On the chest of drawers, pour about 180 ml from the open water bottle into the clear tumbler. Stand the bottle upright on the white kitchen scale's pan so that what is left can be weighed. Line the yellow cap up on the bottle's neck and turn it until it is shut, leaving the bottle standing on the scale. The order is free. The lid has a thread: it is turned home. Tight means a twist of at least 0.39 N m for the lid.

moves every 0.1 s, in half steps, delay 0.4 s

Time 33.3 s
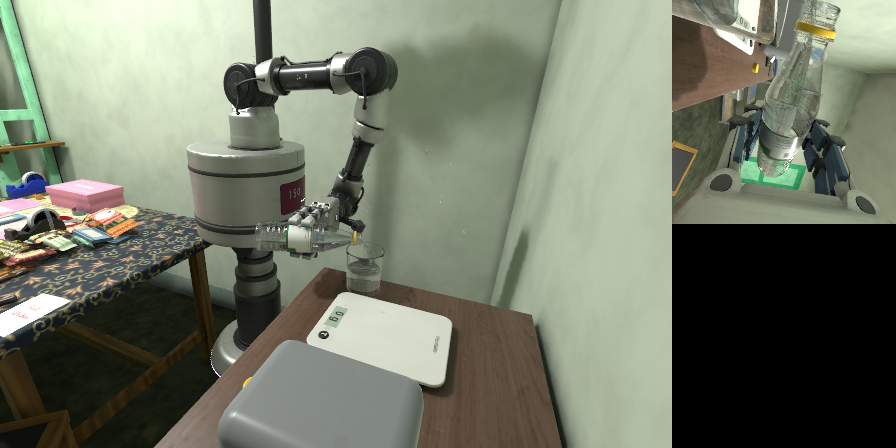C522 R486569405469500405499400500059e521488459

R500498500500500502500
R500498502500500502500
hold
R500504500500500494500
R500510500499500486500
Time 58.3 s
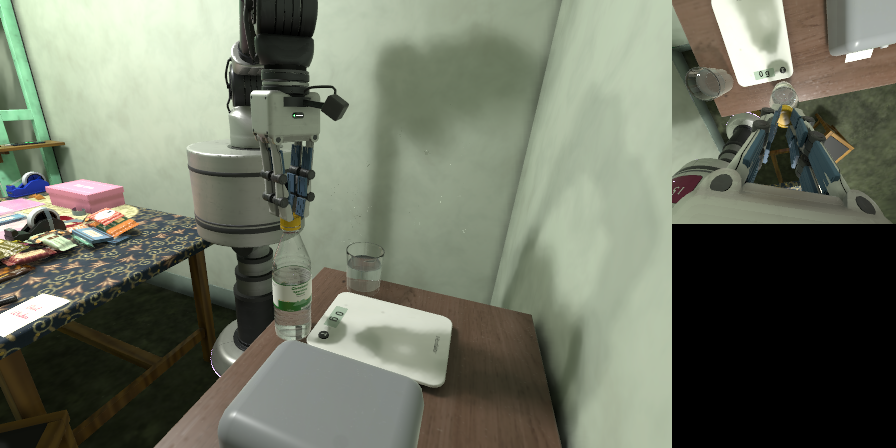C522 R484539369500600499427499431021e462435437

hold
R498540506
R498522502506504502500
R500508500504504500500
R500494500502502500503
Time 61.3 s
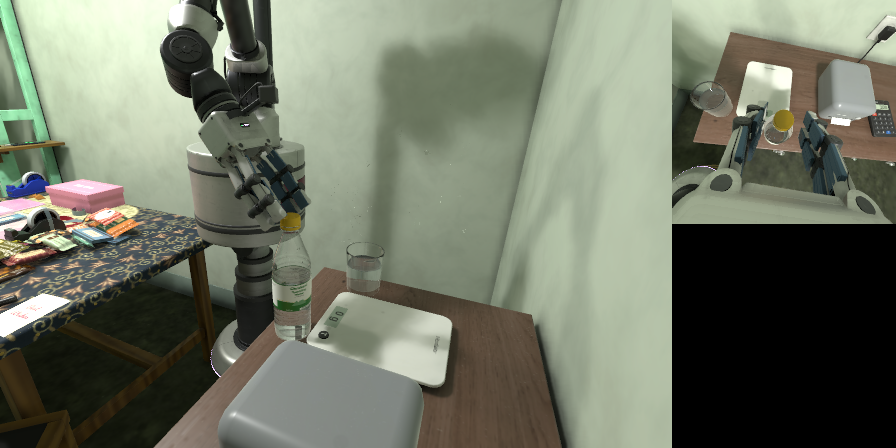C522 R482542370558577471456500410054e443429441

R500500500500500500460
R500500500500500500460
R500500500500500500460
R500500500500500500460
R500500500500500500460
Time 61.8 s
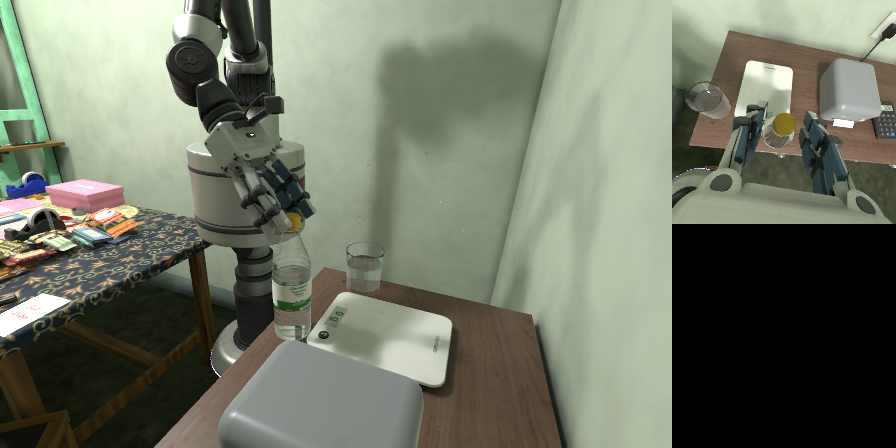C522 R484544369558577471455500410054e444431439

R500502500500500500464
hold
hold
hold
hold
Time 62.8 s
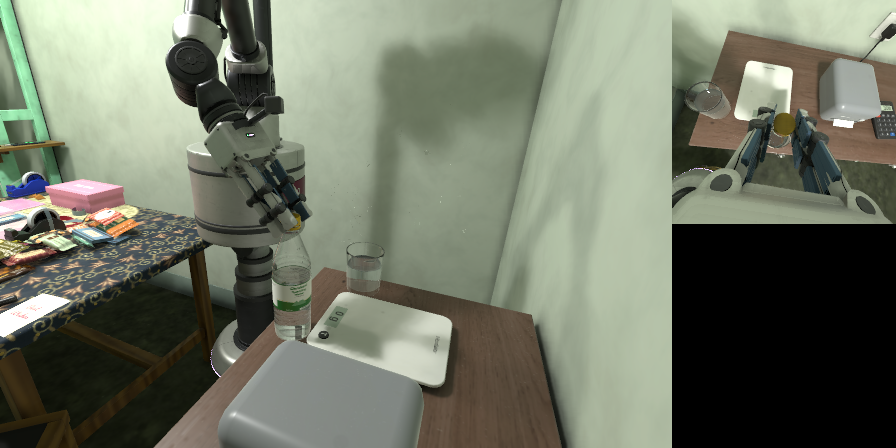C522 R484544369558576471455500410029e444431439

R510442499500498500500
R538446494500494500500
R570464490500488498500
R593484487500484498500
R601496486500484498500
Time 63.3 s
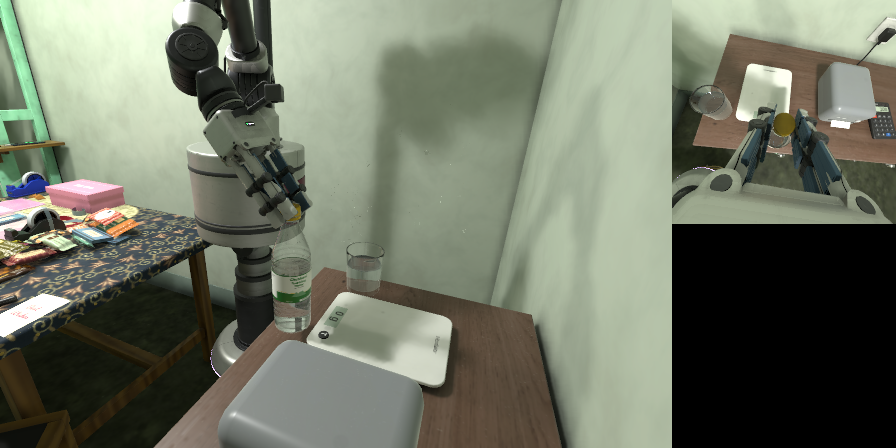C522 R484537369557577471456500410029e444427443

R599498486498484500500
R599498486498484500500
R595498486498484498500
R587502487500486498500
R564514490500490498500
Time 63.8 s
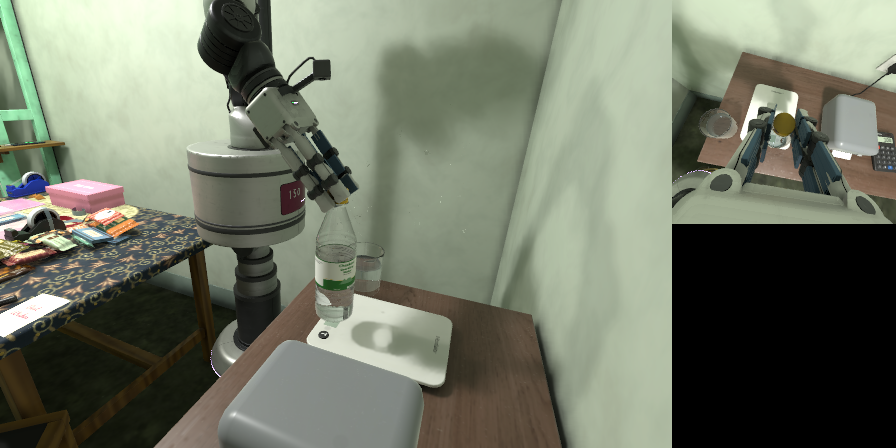C522 R504532366560577479466500406029e452429442

R538526496500494498500
R516528497
R504524498
R498516500
R498512502
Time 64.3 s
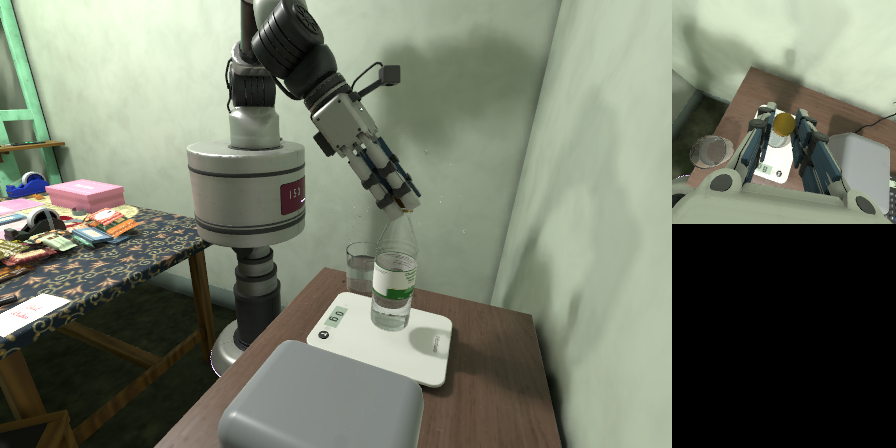C522 R527535364563577486479500402029e464438435

R498506500
hold
hold
R500502500500500500530
hold
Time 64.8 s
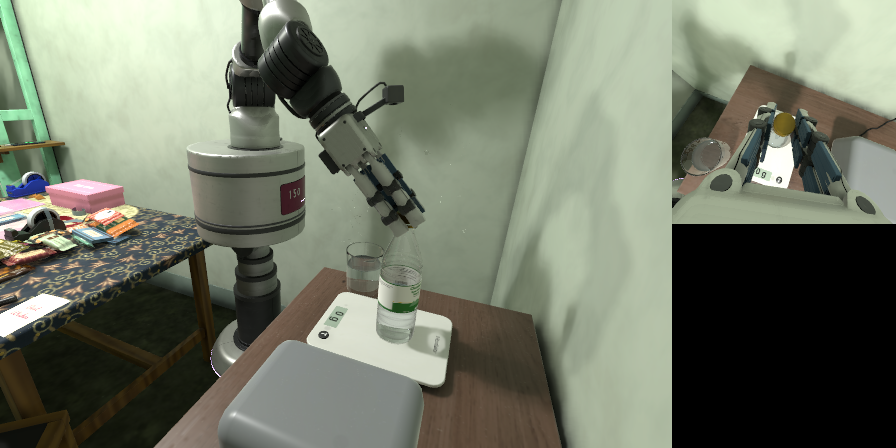C522 R527540364563576486479500402029e464440433

hold
hold
hold
hold
hold
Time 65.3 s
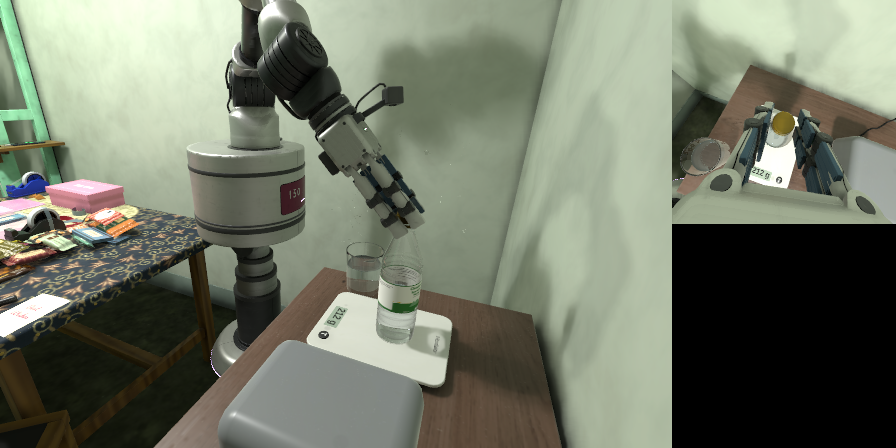C522 R527540364563576486479500402041e464441433

hold
R498498500
R494492500
R490482503
R482466505
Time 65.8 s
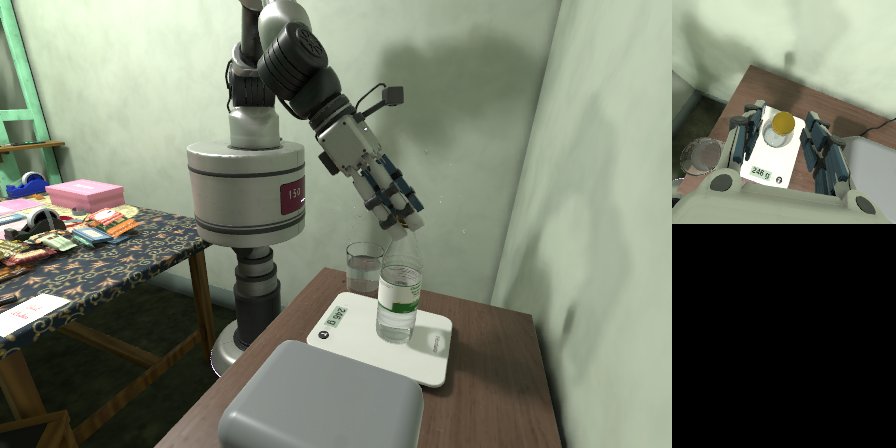C522 R527540364563576486479500402059e464441433

R472450508
R464432508
R460422508
R466426508
R472438506
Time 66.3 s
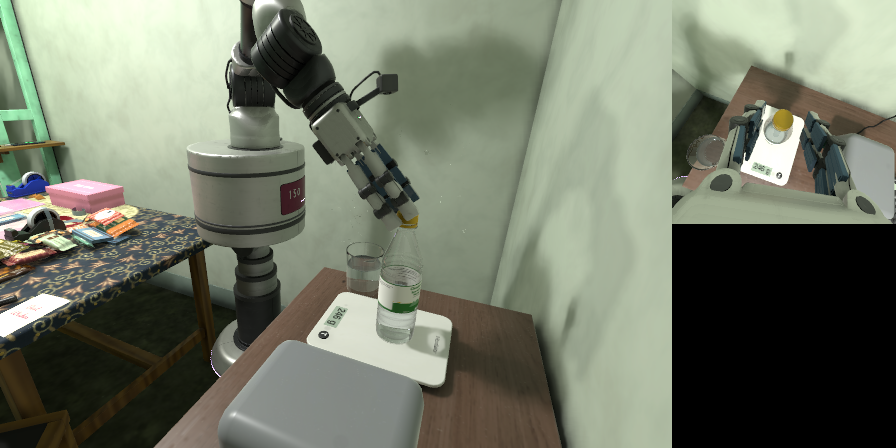C522 R523533364563576486479500402059e462436436

R480458503
R488474503
R496488502
hold
hold
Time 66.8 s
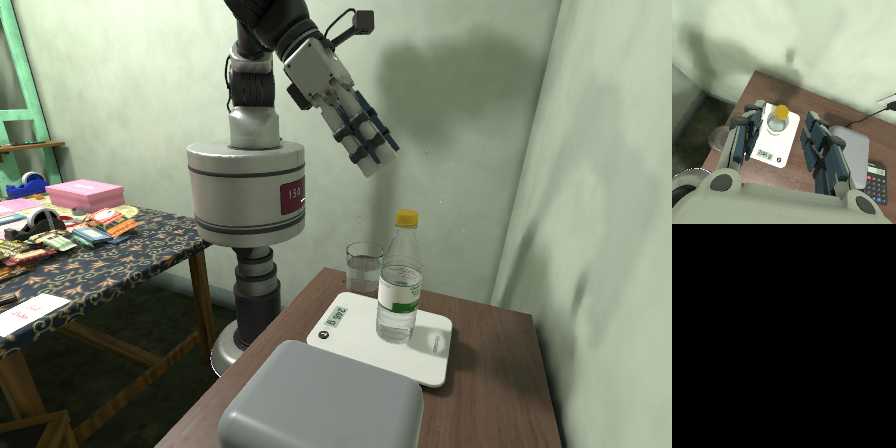C522 R515517366563576486478500402059e456428443

hold
hold
hold
hold
hold
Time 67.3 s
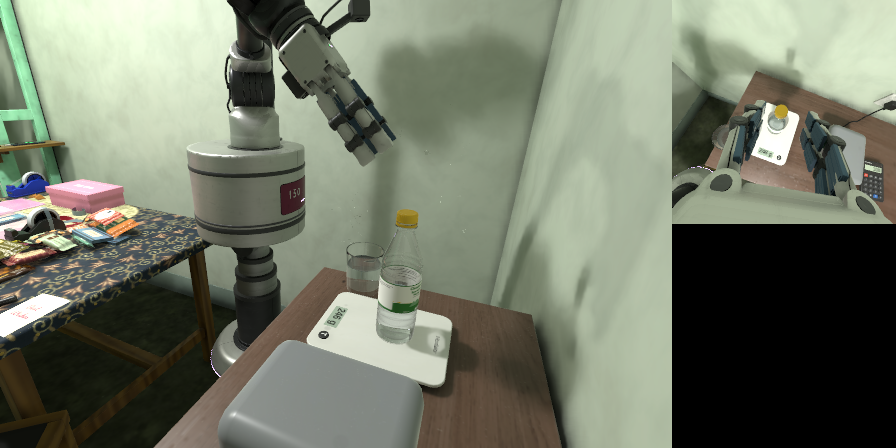C522 R514515366563576486479500402059e455427445

hold
hold
hold
hold
hold
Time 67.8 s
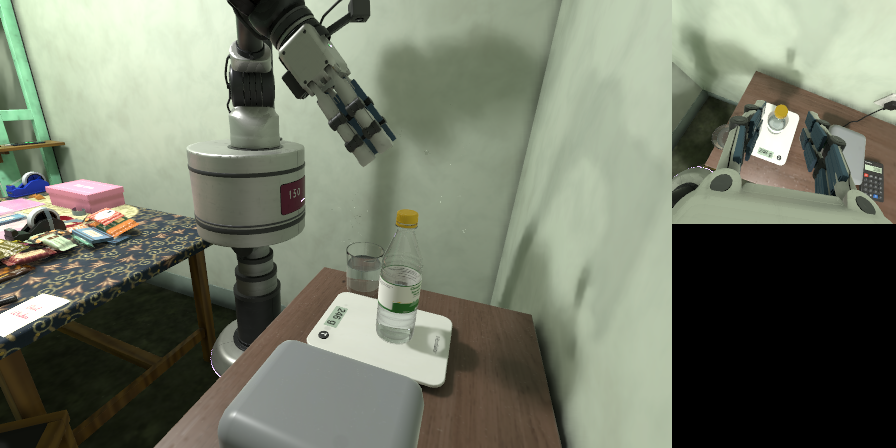C522 R515515366563576486479500402059e455427445

hold
hold
hold
hold
hold
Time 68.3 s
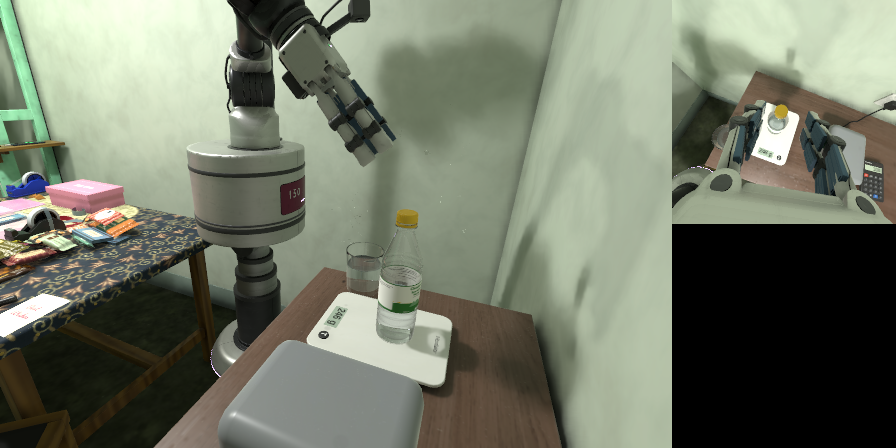C522 R515515366563576486479500402059e455427445

hold
hold
hold
hold
hold
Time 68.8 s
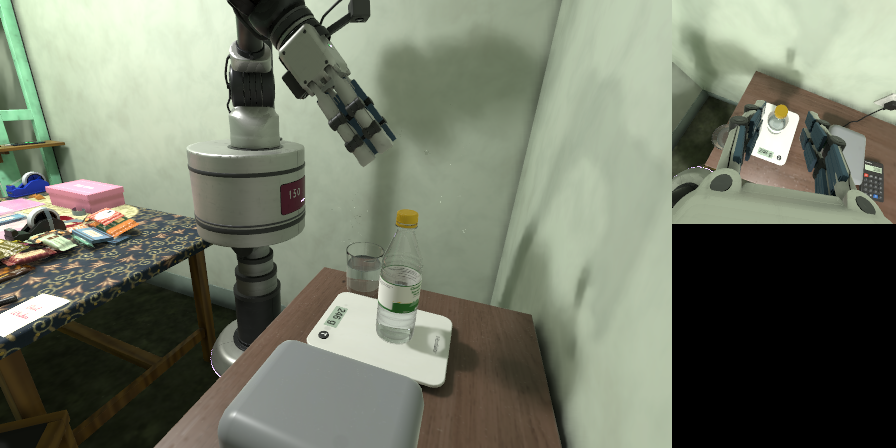C522 R515515366563576486479500402059e455427445

done
